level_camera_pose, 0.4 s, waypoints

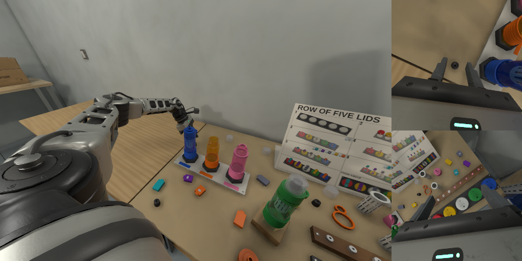R 551 168 -40, 41 87 29, 59 0 -81, 110. L -5 426 568, 48 87 -13, -25 0 -97, 44. Base. Head 44 33. Camera 1276, 0 55 83, 100 0 0
R638542240541587529559500419110 L499607392548587487475500403044 B500500500 E500500

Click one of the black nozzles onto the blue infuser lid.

L498615392548587487475500403045
